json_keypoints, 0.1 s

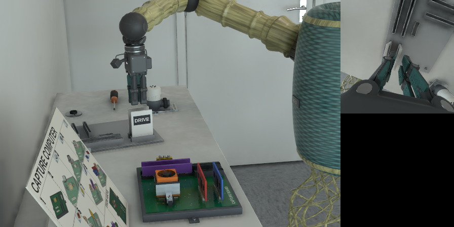R 682 -130 141, 0 0 -100, 20 -98 0, 19. Camera 766 1522 626, -11 -94 -31, -99 12 -3
{"arm": {"points": [682.8, -130.4, 260.9, 678.4, -110.8, 141.0, 686.2, -149.0, 140.8]}}

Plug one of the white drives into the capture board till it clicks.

{"arm": {"points": [682.0, -130.3, 251.6, 677.6, -110.7, 131.7, 685.4, -149.0, 131.6]}}
